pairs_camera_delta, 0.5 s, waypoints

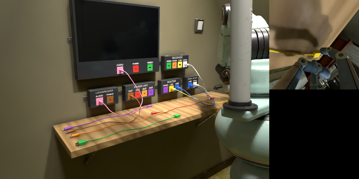R 675 51 1356, 53 68 51, 64 -71 28, 38, tips 0 28 102, 23 13 147, -23 13 147. Base. Camera 1171, -1 -98 -22

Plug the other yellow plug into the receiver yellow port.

position x=+0 y=+12 z=+2 grip=-1 thumb thumb_x=+0 thumb_y=+0 thumb_z=+0 index index_x=-1 index_y=-1 index_z=+0 middle middle_x=+0 middle_y=+0 middle_z=+0
